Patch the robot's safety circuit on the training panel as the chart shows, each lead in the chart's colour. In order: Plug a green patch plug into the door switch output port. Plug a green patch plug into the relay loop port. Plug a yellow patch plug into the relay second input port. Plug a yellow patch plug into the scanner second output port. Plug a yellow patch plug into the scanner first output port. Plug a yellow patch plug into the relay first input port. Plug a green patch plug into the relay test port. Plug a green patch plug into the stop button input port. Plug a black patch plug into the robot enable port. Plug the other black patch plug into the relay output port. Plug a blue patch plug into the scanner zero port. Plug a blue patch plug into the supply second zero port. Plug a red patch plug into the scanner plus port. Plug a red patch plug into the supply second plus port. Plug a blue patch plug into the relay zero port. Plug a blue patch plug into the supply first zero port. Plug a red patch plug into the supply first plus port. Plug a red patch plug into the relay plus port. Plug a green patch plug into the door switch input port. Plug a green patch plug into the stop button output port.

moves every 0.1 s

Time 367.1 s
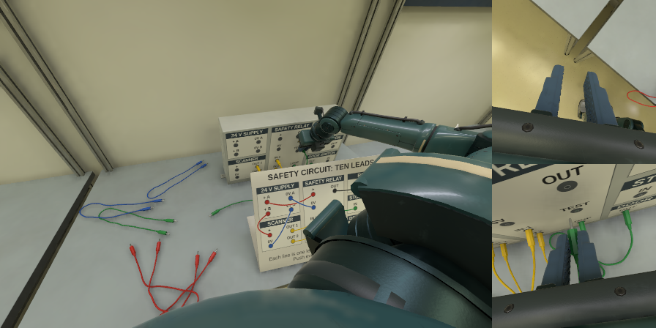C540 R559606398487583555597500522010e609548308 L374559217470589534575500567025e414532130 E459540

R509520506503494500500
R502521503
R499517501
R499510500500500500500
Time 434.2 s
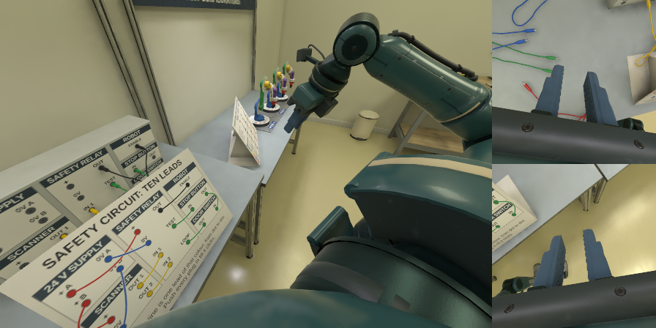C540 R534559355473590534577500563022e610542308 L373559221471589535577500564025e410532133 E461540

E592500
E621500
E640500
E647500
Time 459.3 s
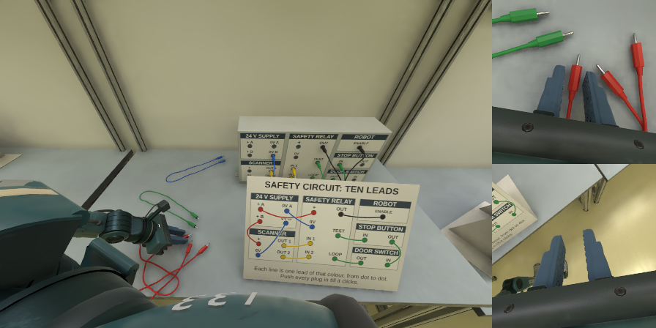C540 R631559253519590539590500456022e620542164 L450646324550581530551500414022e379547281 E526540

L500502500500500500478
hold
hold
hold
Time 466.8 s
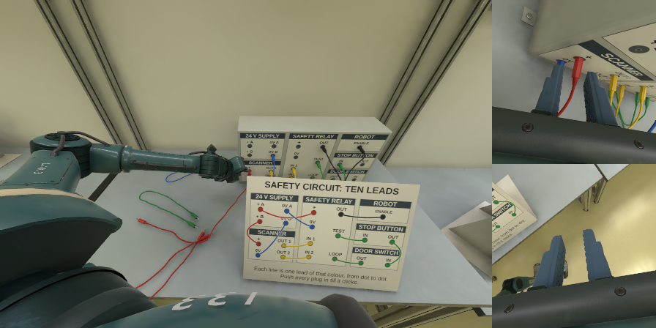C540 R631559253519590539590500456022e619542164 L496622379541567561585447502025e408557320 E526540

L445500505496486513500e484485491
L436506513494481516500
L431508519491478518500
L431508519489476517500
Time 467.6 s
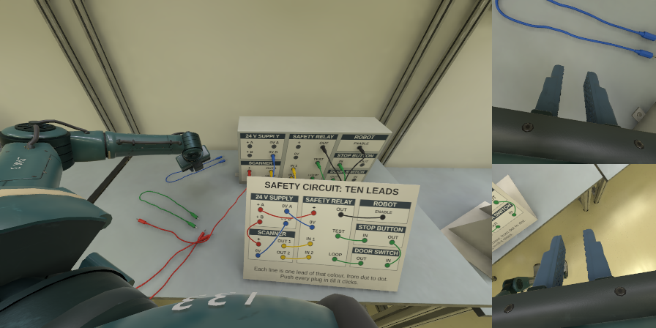C540 R631559253519590539590500456022e619542164 L447626389479586547582490556025e405551319 E526540

L489501503497495502500
L496500501
hold
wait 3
L501500501
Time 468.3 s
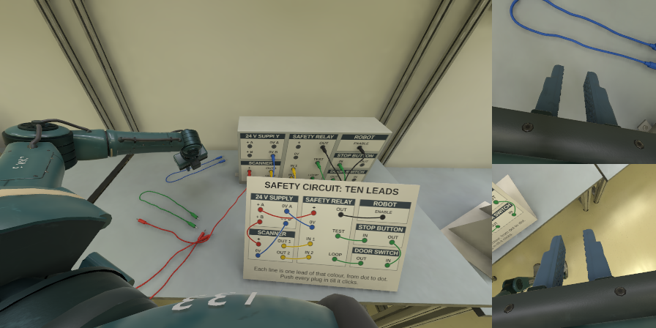C540 R631559253519590539590500456022e619542164 L444626389475586544580493560025e405551319 E526540

hold
hold
hold
B500498504
B501492514
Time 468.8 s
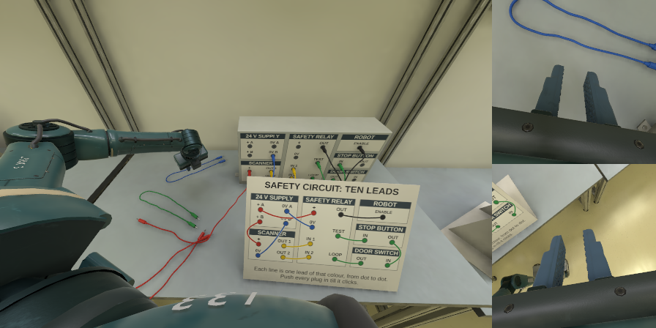C540 R631559253519590539590500456022e619542164 L445626390475586544580493560025e406551319 E526540

B503483528
B505476540
B506471548
B506471549
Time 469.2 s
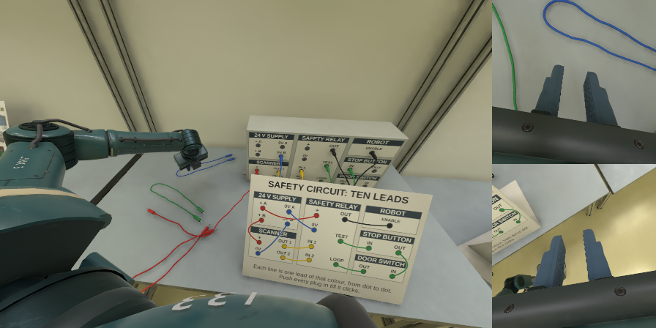C540 R630559253519590539590500456022e619542164 L445626390475586544580493560025e405551319 E526540

B505474544
B503480534
B502488521
B501495510
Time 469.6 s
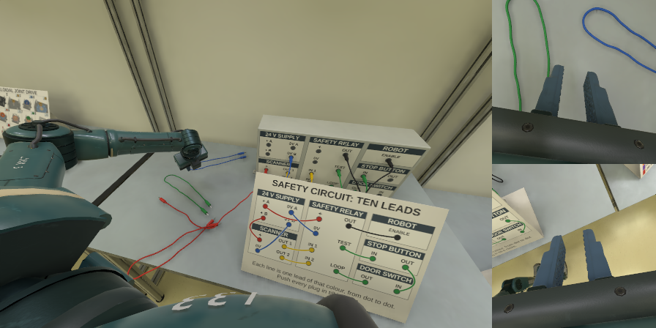C540 R630560253519590539590500456022e619542164 L444626390475586544580493559025e405551320 E526540

B500494512
B499486524
B499477537
B499472546
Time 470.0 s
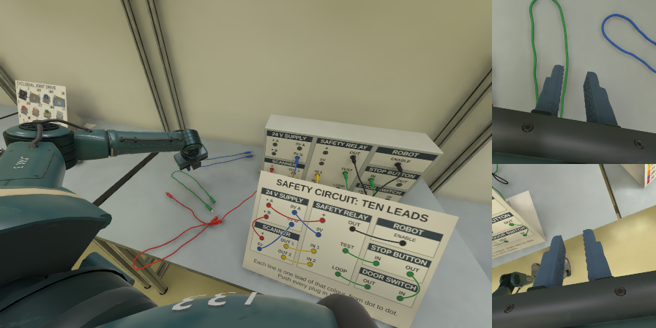C540 R631559253519590539590500456022e620542164 L445626390475587544580493560025e406551319 E526540

B499470549
B499472546
B499478538
B499485525
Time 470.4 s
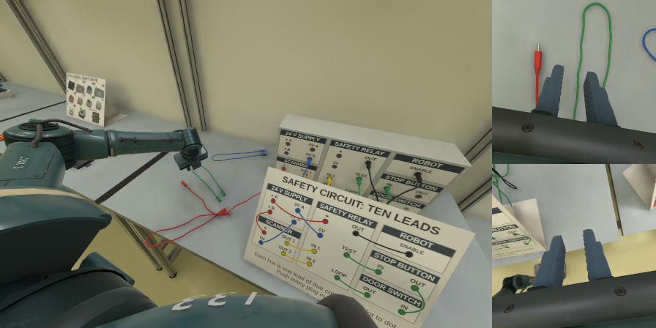C540 R630560253519590539590500456022e619542164 L444626390475586544580493559025e405551320 E526540

B499494511
hold
hold
hold
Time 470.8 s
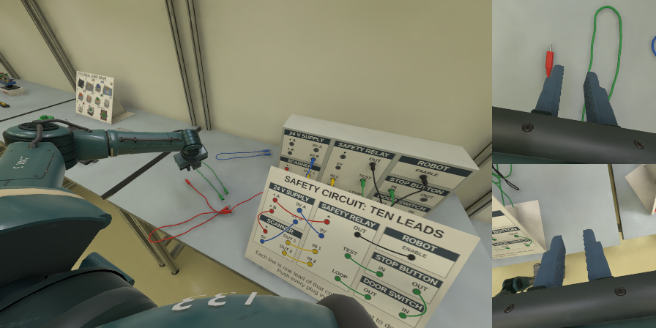C540 R631559253519590539590500456022e620542164 L445626390475586544580493560025e406551319 E526540

hold
hold
hold
hold
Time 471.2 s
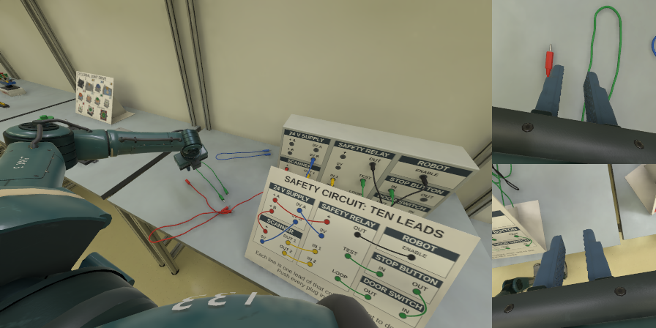C540 R631559253519590539590500456022e619542164 L445626390475586544580493560025e406551319 E526540

L496500499499498501500
L492500498497496502500
L489504497496494502500
L489510497496493502500
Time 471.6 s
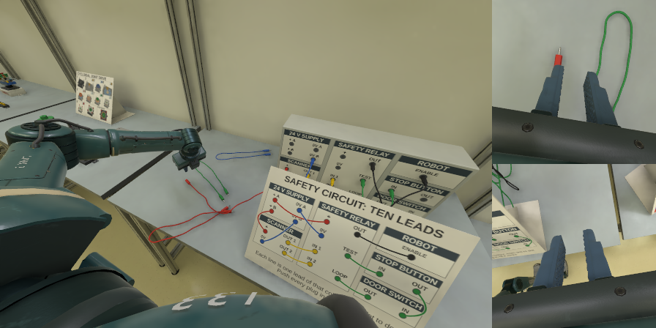C540 R631559253519590539590500456022e619542164 L441627389471588538576497565025e406551320 E526540

L491514498497495502500
L495513499
L498508499499499501500
hold
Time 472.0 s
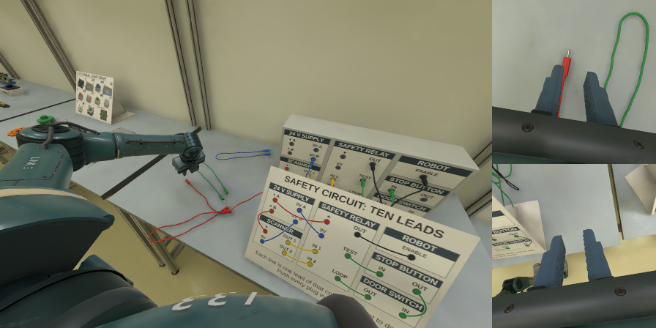C540 R631559253519590539590500456022e619542164 L439632388467588535574500568025e408553321 E526540

L500500500500500500500
hold
L499501500
L499506500
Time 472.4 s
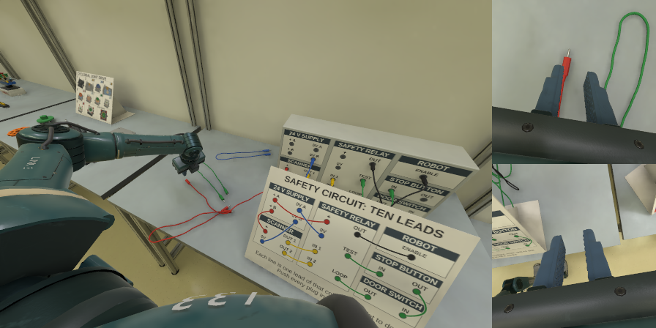C540 R631559253519590539590500456022e619542164 L439632388468588535574500568025e408553321 E526540

L497513501
L495522502
L493529502501501500500
L494527502
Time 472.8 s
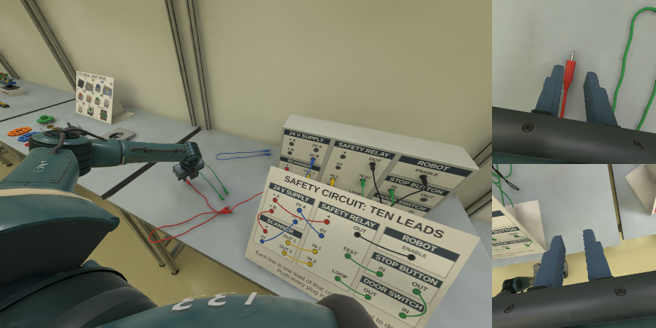C540 R631559253519590539590500456022e619542164 L437642389468588536574500567025e409556321 E526540

L496521501
L497514501
L498510500
hold
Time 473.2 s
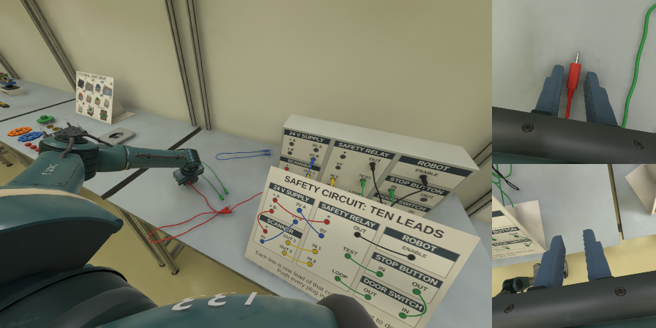C540 R631559253519590539590500456022e619542164 L435648389468588536574500567025e411559322 E526540

L500501500
L500501500500500500475
hold
hold
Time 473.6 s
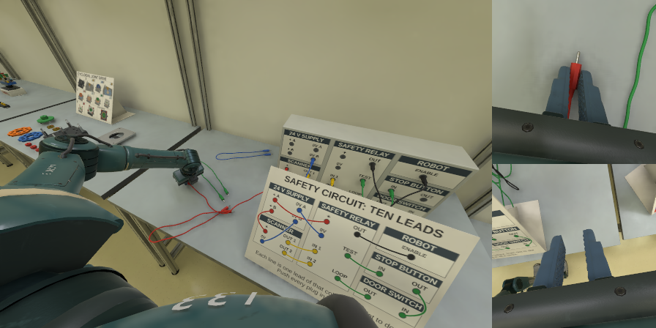C540 R631559253519590539590500456022e619542164 L435648389468587536574500567011e411559322 E526540

hold
hold
hold
L500496500
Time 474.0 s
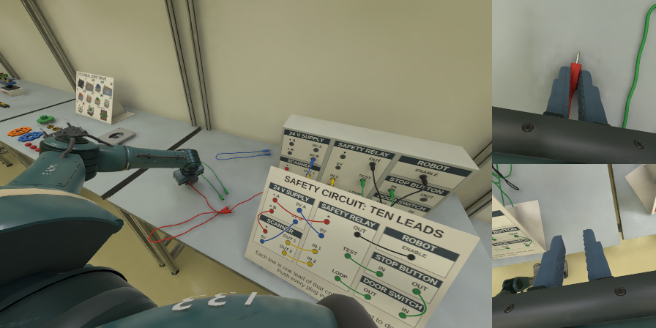C540 R631559253519590539590500456022e619542164 L435648389468587536574500567011e411559322 E526540

L500491500
L499481496500497499500e493489498
L499474489499494499500e490487496
L500469479499488499500e488487494
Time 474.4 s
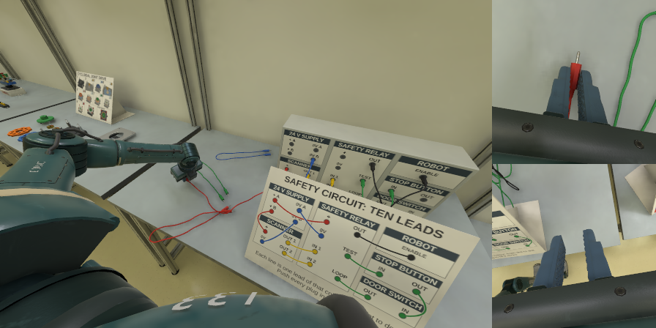C540 R631560253519590539590500456022e619542164 L435639386467588534570499571011e408556320 E526540

L503469471498484499500e489489494
L509473472498485498500e493489497
L516480478498490498500e499495500
L520487488498497498500e505498504
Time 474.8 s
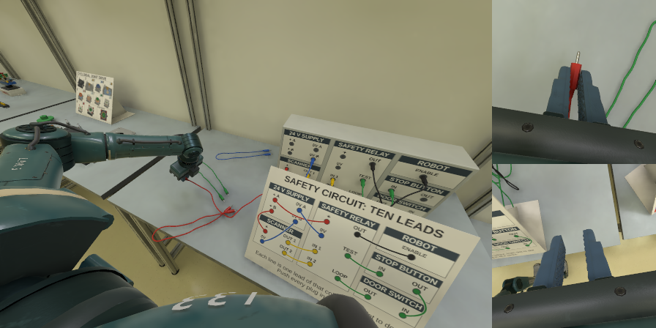C540 R631560253519590539590500456022e619542164 L440628375464590525556499583011e404552319 E526540

L519493497498502498500
L511496502
L504499501
hold
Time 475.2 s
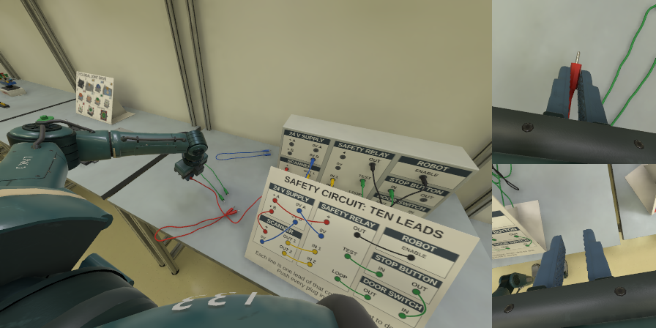C540 R631560253519590539590500456022e619542164 L444627375466591525558499582011e406552320 E526540

hold
hold
B501502500
B504507500
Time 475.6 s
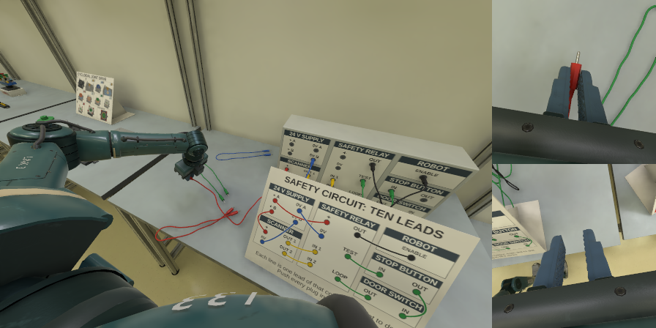C540 R630560253519590539590500456022e619542164 L444627376466590525558499582011e406552320 E526540

B508514500
B513522501
B516528501
B518531501
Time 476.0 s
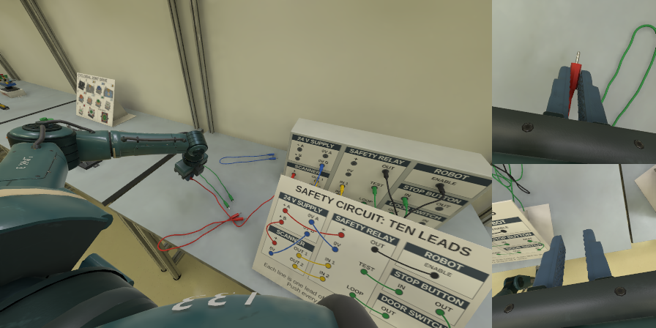C540 R631560253519590539590500456022e620542162 L444627375466591525558499582011e407552318 E526540

B518532501
B518531501
B516528501
B512522501
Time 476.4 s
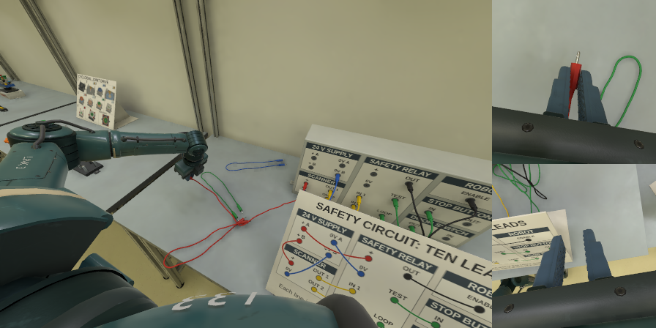C540 R631560253519590539590500456022e620542162 L445627375466591525558499582011e407552318 E526540

B508514501
B504506500
hold
hold
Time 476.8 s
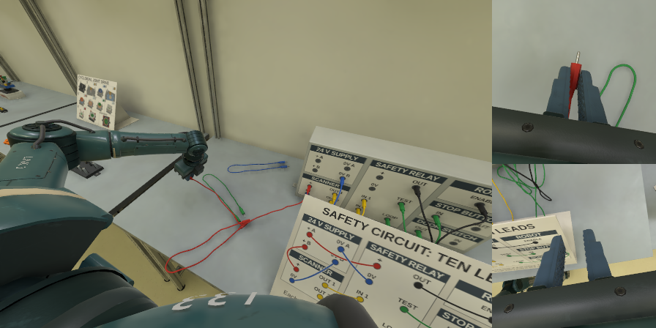C540 R630560253519590539590500456022e619542164 L444627375466591525558499582011e406552320 E526540

hold
hold
hold
hold
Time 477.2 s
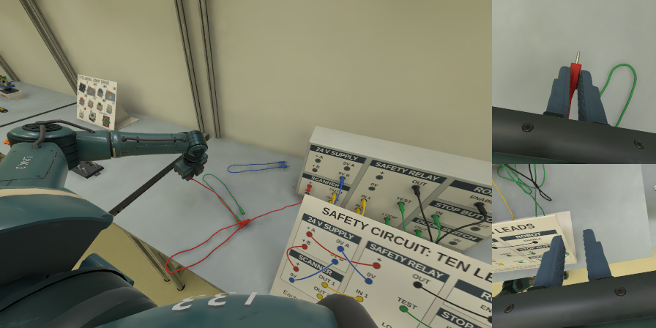C540 R631560253519590539590500456022e619542164 L444627375466591525558499582011e406552320 E526540

hold
E486500
E459500
E425500
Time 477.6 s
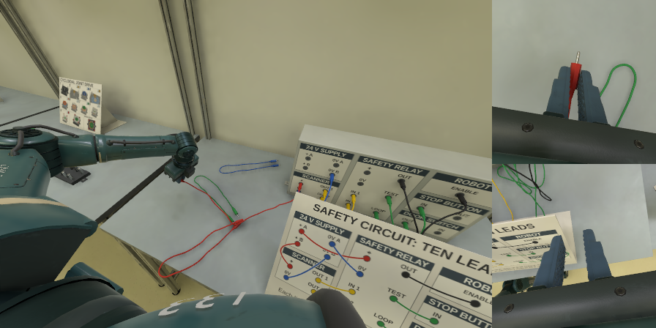C540 R628560264516590540594500465022e625542175 L431627370464591522550499586011e398552311 E521540

E398500
E385500
E392500
E418500
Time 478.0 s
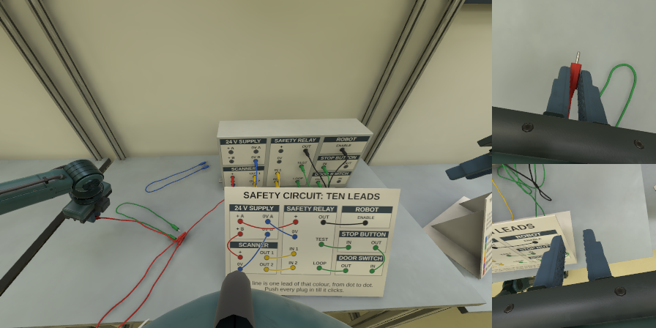C540 R598560317496590543599500510022e636542235 L376627323458591503506499600011e372552256 E495540

hold
hold
hold
hold
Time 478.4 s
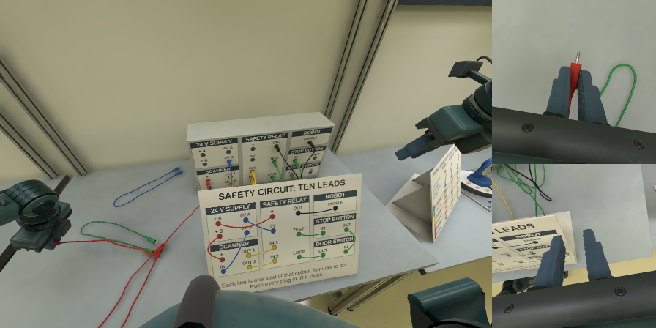C540 R588560327491590542598500521022e634542250 L366627308458591499495499600011e370552241 E488540

hold
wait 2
L505498504501503500500
L513496508502506499500
L525491516504511499500
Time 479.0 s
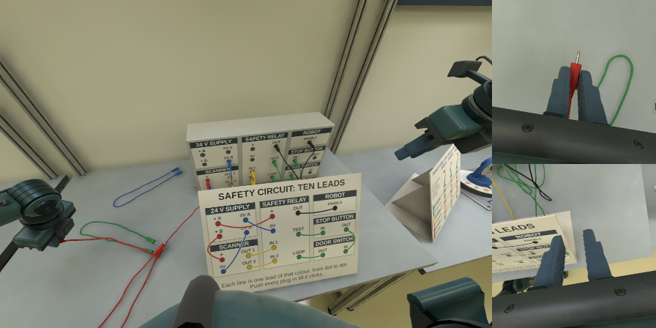C540 R588560327491590542598500521022e634542250 L369626311458591503501497600011e370552241 E488540

L535487523507517499500
L545482530508522499500
L553480533509524498500e503496512
L556478535509525497500e505495517
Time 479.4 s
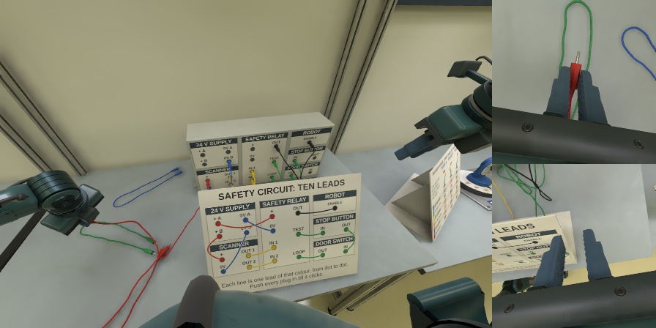C540 R588560327491590542598500521022e634542250 L390618324465590527533485593011e371551245 E488540

L556478534509526497500e506498517
L556478534509525496500e506498517
L556478533509525495500e508498519
L558478533508526494500e510496522
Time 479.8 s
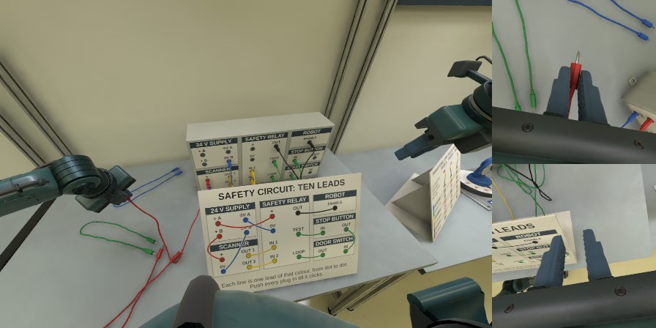C540 R588560327491590542598500521022e634542250 L414609338486586548563471572011e374550253 E488540

L558478533507526494500
L558477532507525493500
L558477531507525492500
L559481529506523492500
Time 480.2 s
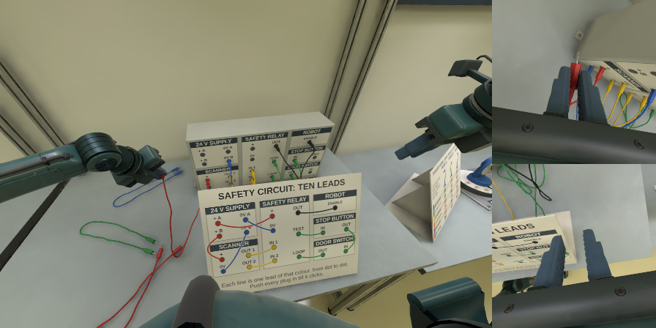C540 R588559327491590542598500521022e634542251 L439599352514581557581457541011e380549264 E488540

L559485527506521492500e521500528
L555494523506516492500
L548503518506511493500
L535515513505506495500
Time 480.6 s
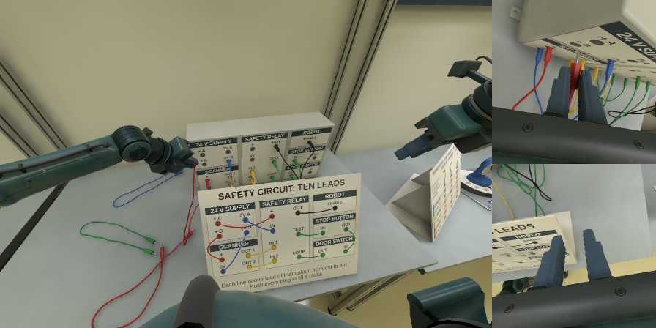C540 R588560327491590542598500521022e634542250 L462598362535573558582446519011e389552275 E488540

L523522509503502497500
L511525505502500498500
L503523502501500499500
L499517501
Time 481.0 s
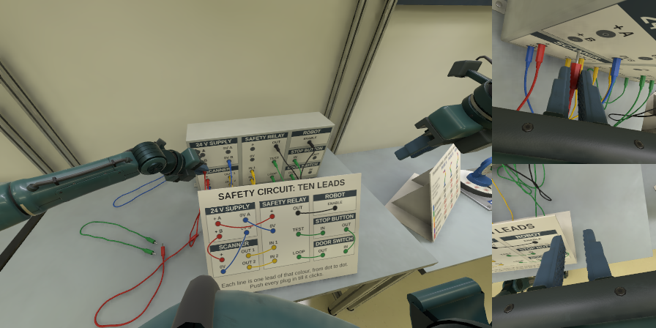C540 R588560327491590542598500521022e634542250 L466607364537571559581443517011e393558277 E488540

L499510501
L500505500
hold
hold
hold
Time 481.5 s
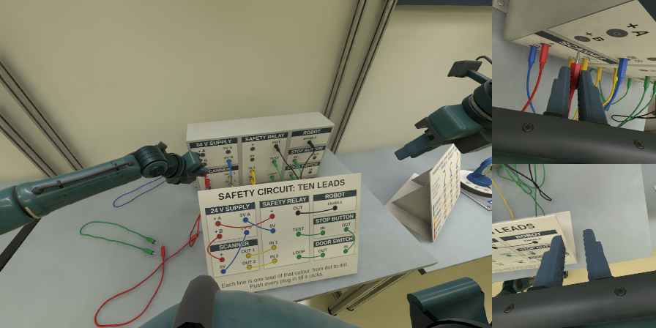C540 R588560327491590542598500521022e634542250 L466609364537571559581444517011e394560277 E488540

L499499501
L499499504
L499499506
L499499506e502495503
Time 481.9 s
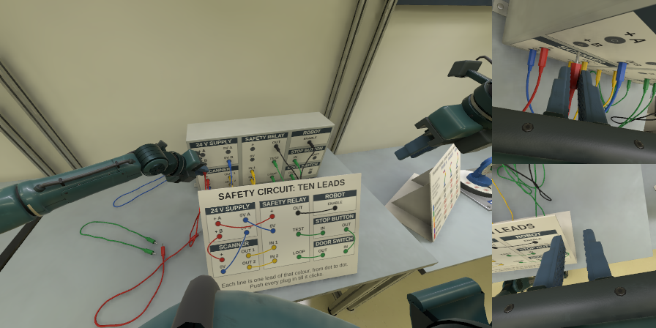C540 R588560327491590542598500521022e634542250 L465609365537571559581444517011e394559278 E488540

L499499505
L499500505
L499501506
L499500506
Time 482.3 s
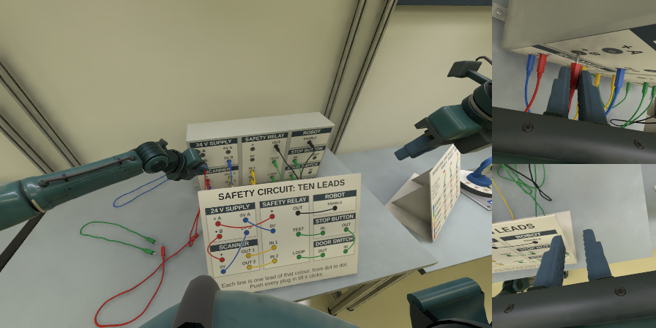C540 R588560327491590542598500521022e634542250 L465609368537571559581444517011e395558279 E488540

L499500506
L498499507
L498499508
L498499508
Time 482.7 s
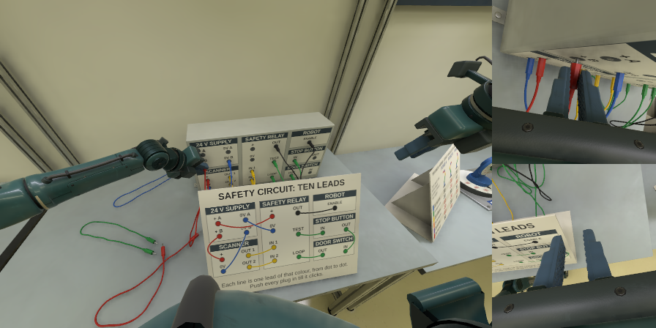C540 R588560327491590542598500521022e634542251 L465609369538572559581444517011e396558280 E488540

L498499509
L497499510
L497499512
L497499513
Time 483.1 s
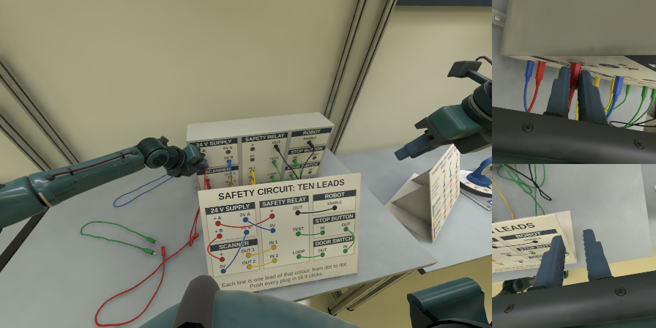C540 R588560327491590542598500521022e634542251 L464609371538572558581444517011e397558281 E488540

L500501501500500500500
L500500501501499500500
hold
hold
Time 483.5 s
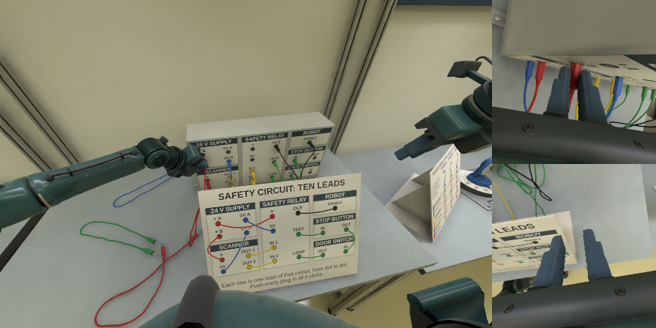C540 R588560327491590542598500521022e634542250 L464609371538572558581444518011e397558281 E488540

hold
hold
L500498501502500500500
L500498501502500500511
hold
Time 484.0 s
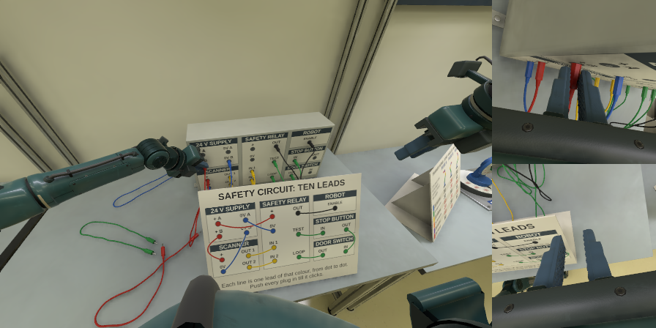C540 R588560327491590542598500521022e634542250 L464609371538571559581443517015e397559280 E488540

hold
hold
hold
L499501499
hold
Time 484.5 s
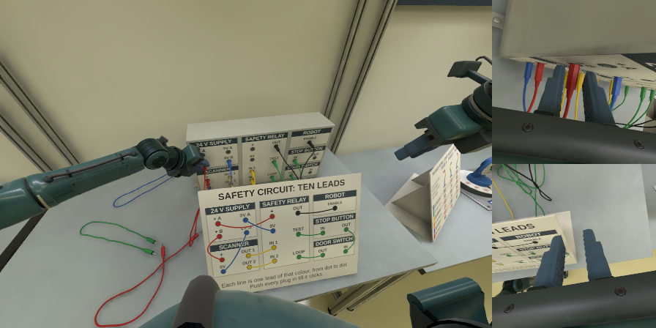C540 R588560327491590542598500521022e634542250 L464609371538571559581443517022e397559280 E488540

hold
hold
L499496498
L497491494
L492484489
